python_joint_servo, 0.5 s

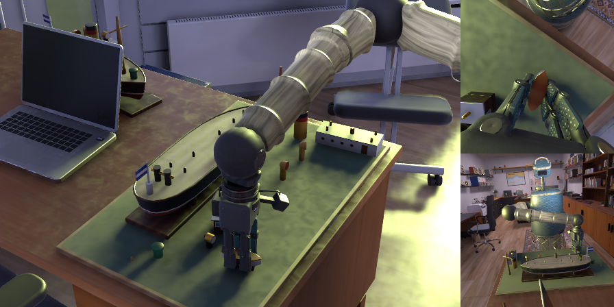R joints 97 -5 81 101 -85 -80 73, 508 325 783, 1 0 -100, -53 85 -1, 26. Torso joints 494. Camera -207 948 1657, 63 -53 -56, -65 -76 -2
arm.servo_j([1.701, -0.088, 1.415, 1.761, -1.489, -1.393, 1.277])
arm.gripper.move(0.026)
torso.move(0.494)

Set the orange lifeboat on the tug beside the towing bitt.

arm.servo_j([1.753, -0.049, 1.486, 1.688, -1.417, -1.464, 1.218])
arm.gripper.move(0.000)
